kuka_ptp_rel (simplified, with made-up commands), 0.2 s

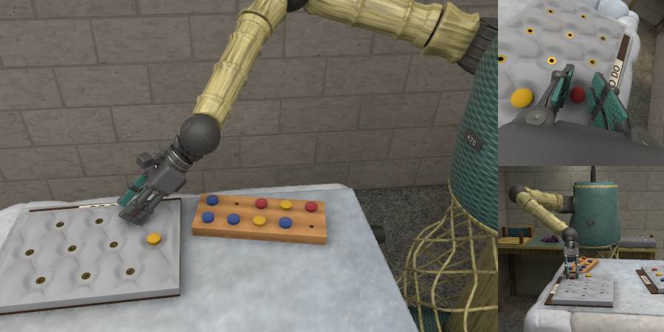R joints 105 25 57 93 -131 -41 -97, 950 -9 62, 71 18 -68, 24 -97 -1, 34. Torso joints 772. Camera 750 689 681, -7 -80 -60, -100 9 0

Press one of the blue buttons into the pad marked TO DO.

PTP_REL {A1 1.41, A2 0.21, A3 -0.20, A4 0.88, A5 1.17, A6 -0.25, A7 -0.29}
